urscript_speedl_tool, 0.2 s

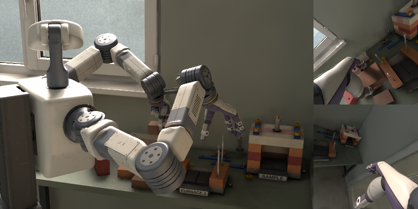R 194 523 1356, 0 100 0, 85 0 53, 96, tips 15 -12 123, 21 106 124, 4 106 125, -13 107 122, -28 104 102. L 28 637 1759, 0 100 0, -24 0 -97, 48, tips 15 -15 124, 24 -77 125, 7 -77 125, -10 -42 57, -22 -41 51. Base. Camera 896, 0 30 95, 100 0 0

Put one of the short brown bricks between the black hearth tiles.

speedl(in_tool([0.000, 0.000, 0.000, 0.00, 0.00, 0.00]), a=5) # right
rq_move(0) # right
set_thumb([0.000, 0.000, 0.000]) # right
set_index([0.000, 0.000, 0.000]) # right
set_middle([0.000, 0.000, 0.000]) # right
set_ring([0.000, 0.000, 0.000]) # right
set_little([0.000, 0.000, 0.000]) # right
speedl(in_tool([0.143, -0.101, -0.150, 0.01, -0.03, 0.02]), a=5) # left
rq_move(168) # left
set_thumb([0.000, 0.000, 0.000]) # left
set_index([0.000, 0.000, 0.000]) # left
set_middle([0.000, 0.000, 0.000]) # left
set_ring([0.000, 0.000, 0.000]) # left
set_little([0.000, 0.000, 0.000]) # left
set_base([0.000, 0.000, 0.00])
